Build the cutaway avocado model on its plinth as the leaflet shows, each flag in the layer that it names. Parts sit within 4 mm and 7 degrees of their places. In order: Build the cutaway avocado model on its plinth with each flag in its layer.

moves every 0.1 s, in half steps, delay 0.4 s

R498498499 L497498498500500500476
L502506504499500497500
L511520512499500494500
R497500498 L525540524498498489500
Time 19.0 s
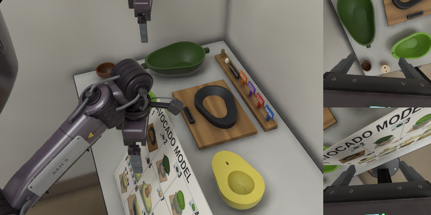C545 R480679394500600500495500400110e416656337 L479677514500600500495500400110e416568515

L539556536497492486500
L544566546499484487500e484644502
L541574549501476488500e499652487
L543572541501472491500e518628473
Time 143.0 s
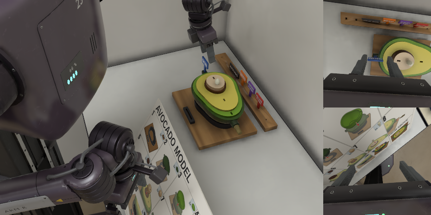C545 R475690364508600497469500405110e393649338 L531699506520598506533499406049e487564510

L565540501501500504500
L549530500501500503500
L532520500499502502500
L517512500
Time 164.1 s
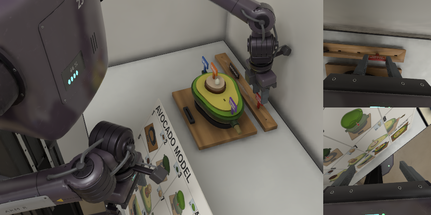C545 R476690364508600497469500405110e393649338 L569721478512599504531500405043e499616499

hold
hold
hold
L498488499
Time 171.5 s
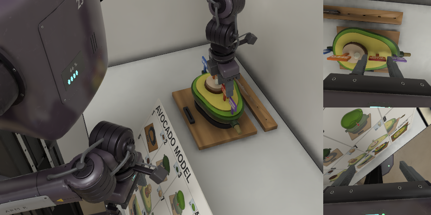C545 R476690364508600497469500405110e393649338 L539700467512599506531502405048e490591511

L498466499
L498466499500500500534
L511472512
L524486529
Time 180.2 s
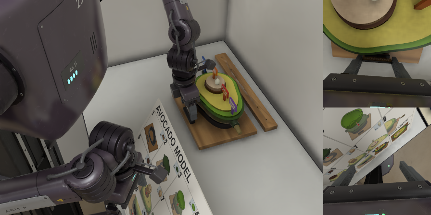C545 R476690364508600497469500405110e393649338 L512725470511599503531500405071e487595512

hold
hold
hold
hold
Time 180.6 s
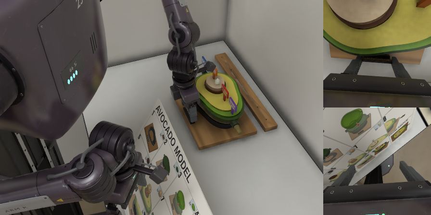C545 R476690364508600497469500405110e393649338 L512727470511599503531500405071e487597512

hold
L498486499
L498474499500500500529
L498468499
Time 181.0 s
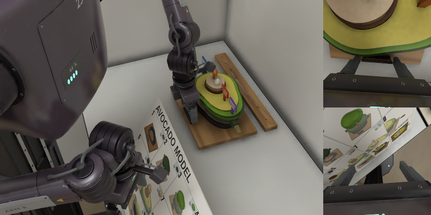C545 R476690364508600497469500405110e393649338 L512727470511599503531500405081e487597512

L494466498
L479466493501504498500
L460472488499508497500
L436488484499510496500
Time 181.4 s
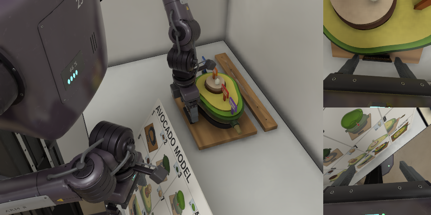C545 R476690364508600497469500405110e393649338 L512723470510599503531500405102e487593512

L418504480500514494500
L415512477500516494500
L421516479500514494500
L439514485499510496500
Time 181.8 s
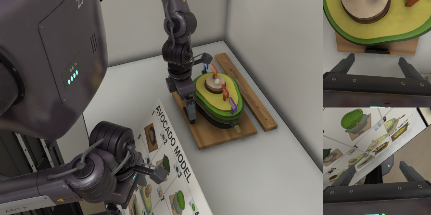C545 R476690364508600497469500405110e393649338 L506717468512599503527499404110e487587513

L461508491501506496500
L483504494501502498500
hold
L501498498
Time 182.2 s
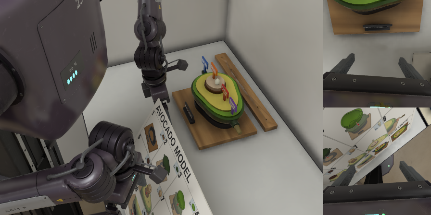C545 R475690364508600497469500405110e393649338 L488720464516599501517498401110e485592513

hold
L498498499
hold
hold
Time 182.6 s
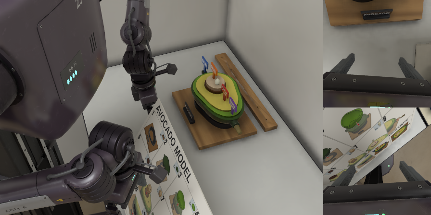C545 R475690364508600497469500405110e393649338 L485721463517599501515498401110e484593513

hold
hold
hold
hold
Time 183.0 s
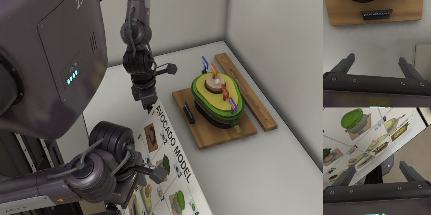C545 R476690364508600497469500405110e393649338 L485721463517599501515498401110e484593513

hold
hold
hold
hold
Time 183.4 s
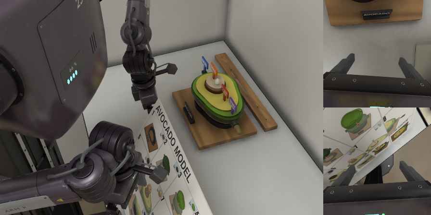C545 R476690364508600497469500405110e393649338 L485721463517599501515498401110e484593513

done
